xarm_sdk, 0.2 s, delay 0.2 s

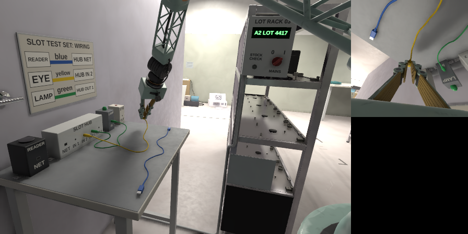R 693 -848 93, 41 -38 -83, 74 67 6, 12. Base. Camera 234 176 418, 24 -93 -29, -96 -27 4
arm.set_servo_cartesian([693.2, -847.8, 93.0, 175.9, 33.9, 129.6])
arm.set_gripper_position(58)
base.move(0.0, 0.0, 0.0)

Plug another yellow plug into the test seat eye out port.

arm.set_servo_cartesian([735.7, -878.7, 97.9, 174.1, 36.0, 147.1])
arm.set_gripper_position(2)
base.move(0.2, 0.0, 0.0)
